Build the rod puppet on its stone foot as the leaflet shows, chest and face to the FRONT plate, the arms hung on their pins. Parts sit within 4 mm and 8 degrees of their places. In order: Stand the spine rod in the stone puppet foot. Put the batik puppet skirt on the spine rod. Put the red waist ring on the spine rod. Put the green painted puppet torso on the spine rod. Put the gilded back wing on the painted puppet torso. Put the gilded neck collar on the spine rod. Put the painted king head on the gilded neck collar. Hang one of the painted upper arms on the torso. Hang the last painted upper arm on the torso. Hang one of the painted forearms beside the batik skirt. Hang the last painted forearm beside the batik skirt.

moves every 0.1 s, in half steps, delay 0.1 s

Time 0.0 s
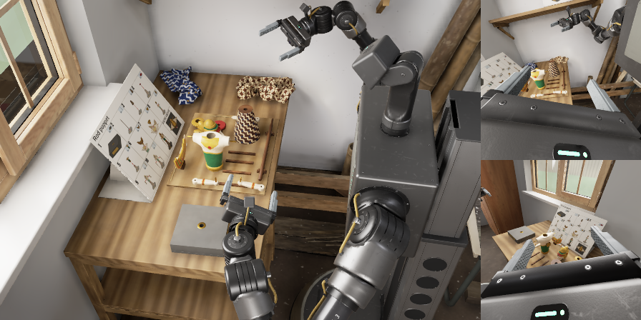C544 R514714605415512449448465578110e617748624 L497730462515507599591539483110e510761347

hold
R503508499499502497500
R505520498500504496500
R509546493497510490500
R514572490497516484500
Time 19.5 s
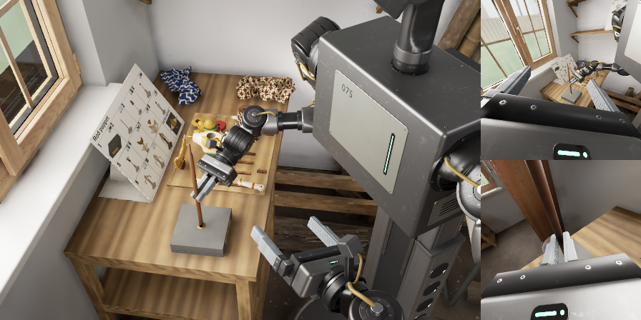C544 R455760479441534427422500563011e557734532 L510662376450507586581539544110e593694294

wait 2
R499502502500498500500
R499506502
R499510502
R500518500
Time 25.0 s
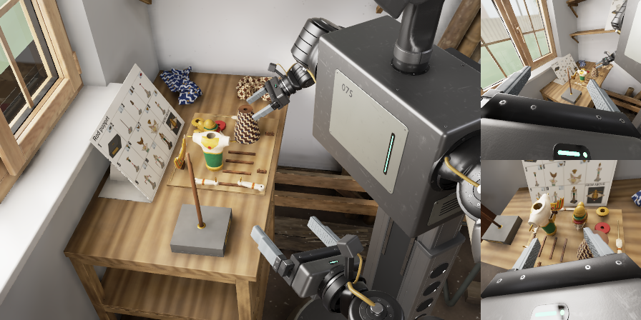C544 R498758578416553486484501599085e598701546 L510662376450507586581539544110e593694294

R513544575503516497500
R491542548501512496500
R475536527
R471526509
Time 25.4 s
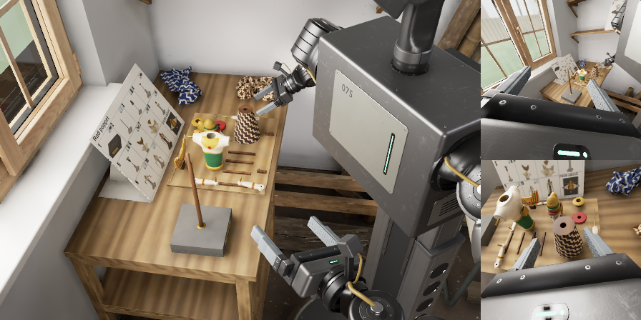C544 R500767593417555496495500600085e592704550 L510662376450507586581539544110e593694294

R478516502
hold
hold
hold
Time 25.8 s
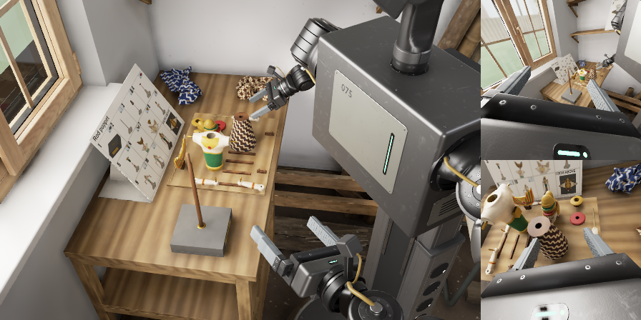C544 R497770594417556496496500600085e589705551 L510662376450507586581539544110e593694294

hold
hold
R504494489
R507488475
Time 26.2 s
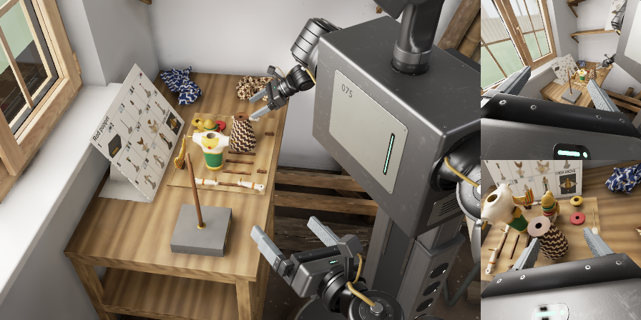C544 R497770594417556496496500600085e589705551 L510662376450507586581539544110e593694294

R509484459
R503484452502502501500
R488496457e512518468
R473510469500500500500e492524482
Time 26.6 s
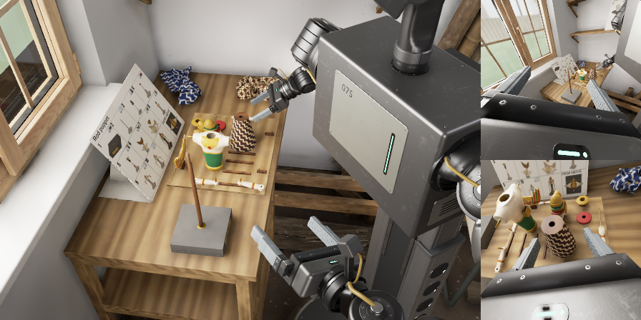C544 R498767585417556498497499600085e595707544 L511662375450507586581539544110e593694294

R469516486e480520497
R476516495
R487510500
hold
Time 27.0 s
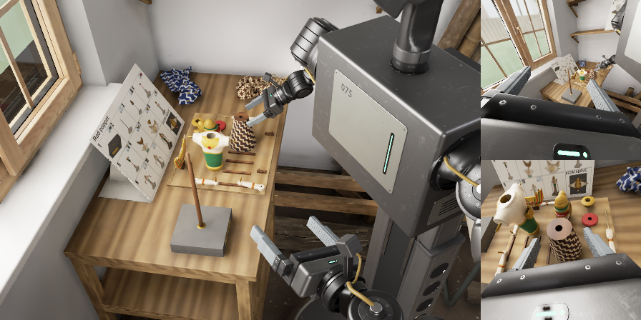C544 R493770583417556497496500600085e592709543 L510662376450507586581539544110e593693294

hold
R500498500
hold
R496502500
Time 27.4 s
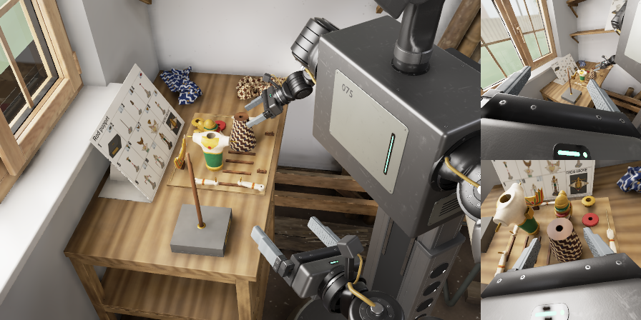C544 R493770583417556497496500600085e592710543 L510662375450507586581539544110e593694294

R489508500
R477514498
R465522498
R462524499
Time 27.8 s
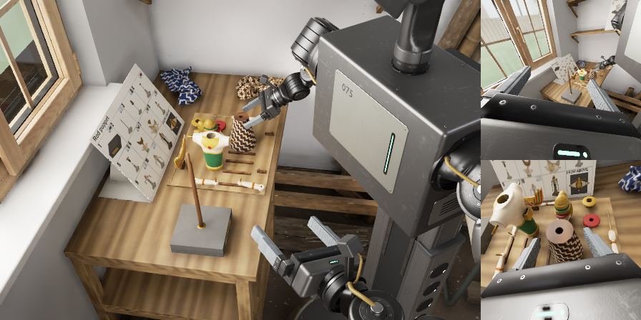C544 R490772583417556497496500600085e590711544 L511662376450507586581539544110e593694294

R468522499
R483512500
hold
hold
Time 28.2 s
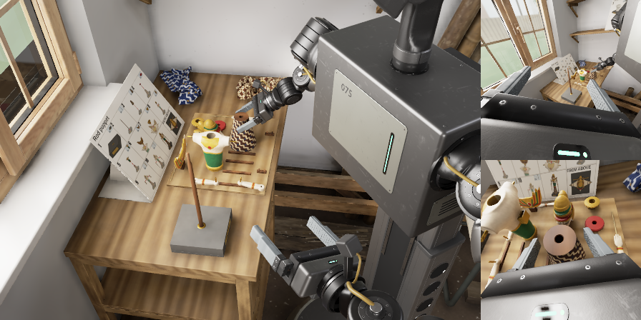C544 R484776583417556497496500600085e585714545 L510662376450507586581539544110e593694294

R500498500501498498460
R500500500501498498460
R498500499500500500460
R500502500500500500460
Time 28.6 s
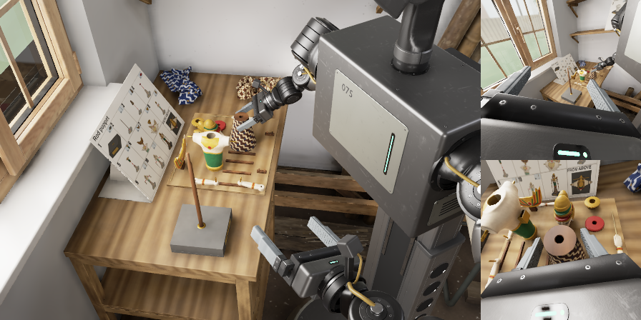C544 R484776583418556497495499600066e584713546 L510662376450507586581539544110e593694294

R500500500500500500460
R500500500500500500490
R500500500500500500490
R500500500500500500490
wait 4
R500492500
R500480500
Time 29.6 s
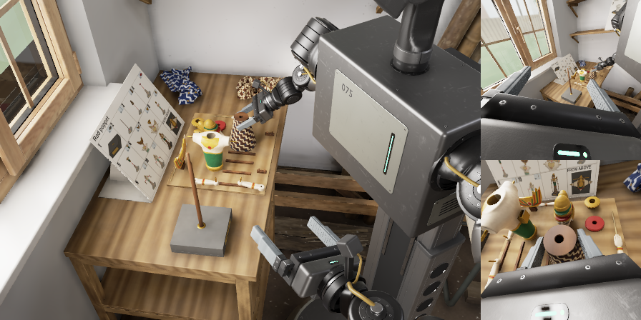C544 R484776583417556497496499600062e585714546 L510662376450507586581539544110e593694294

R500458500500498500500
R501440498500496500500e517478511
R501414498499488502500e519464524
R500398496499482502500
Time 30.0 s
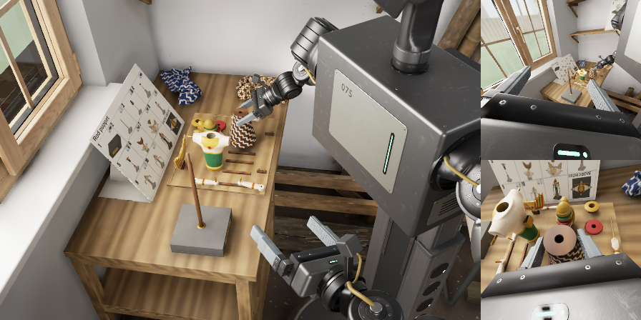C544 R484769583418557496495500600062e587711547 L510662376450507586581539544110e593694294

R500386494500474500500
R498386489500470500500e504438553
R493388474499468502500e488466538
R486396457499468502500e474496524
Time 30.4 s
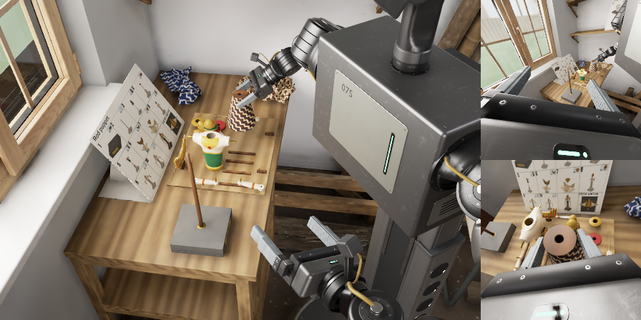C544 R484748581419557483479500598062e590699556 L510662376450507586581539544110e593694294

R481404437499468502500e468502522
R475412424501468503500e470492529
R472416415499466502500e472478534
R471420410500466500500e468472541
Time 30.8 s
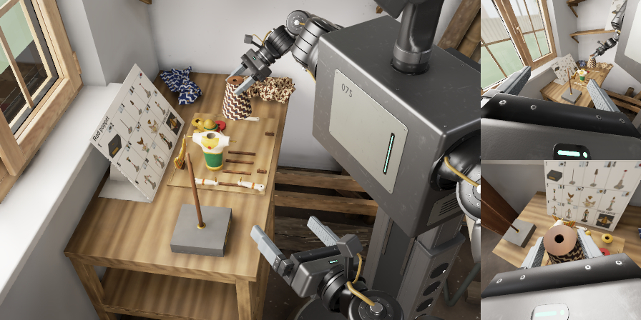C544 R481729570424556466459500591062e585698561 L510662376450507586581539544110e593694294

R470418408500466500500
R472420409500468500500
R471418410499468502500
R470418408499468502500
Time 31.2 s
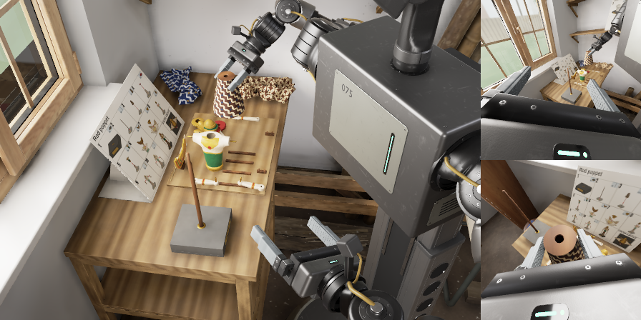C544 R476713553434557451440500580062e577692569 L510662376450507586581539544110e593694294

R472422409499468502500
R471424406499466502500
R470436403497466501500
R467446398497468501500
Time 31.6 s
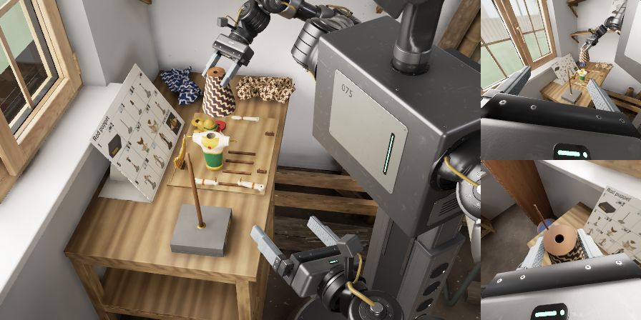C544 R470698534446557438424499565062e564684578 L510662376450507586581539544110e593694294

R466458391499468502500
R465466389500468500500
R465474387500468500500e366486510
R465474387499468502500e363482500
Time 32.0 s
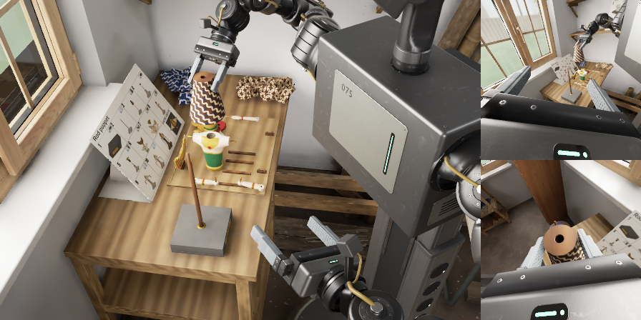C544 R464689513461557427411499547062e542679584 L510662376450507586581539544110e593694294

R463474388499468502500e367460497
R463476392500470500500e377430497
R470490408500474500500
R477506425499480502500
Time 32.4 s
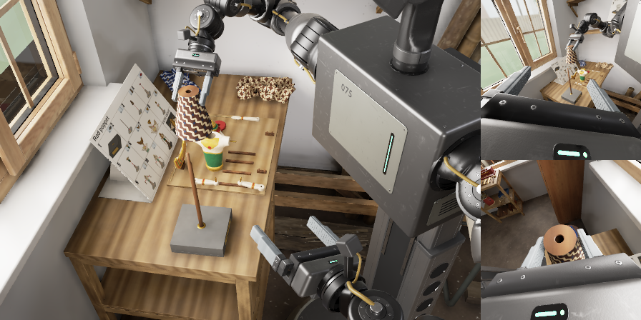C544 R457685491478557421403500526062e516670584 L510662376450507586581539544110e593694294

R484524451497486501500
R491534473
R496534492
R498524499499500502500
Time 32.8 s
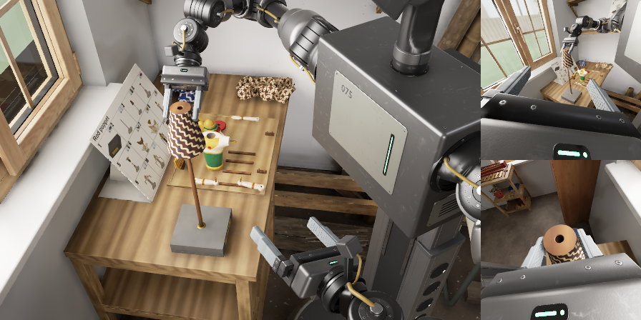C544 R454689480487556418401500515062e505663582 L510662375450507586581539544110e592694294

R499512502
hold
hold
hold
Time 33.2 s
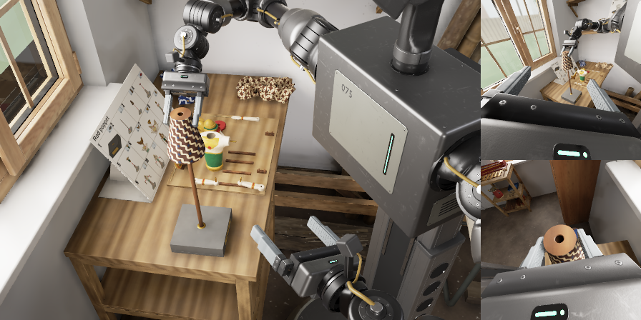C544 R454692480487556418401499515062e505663582 L510662376450507586581539544110e592694294

hold
hold
R502500501501500498500
R502504501
R502508501
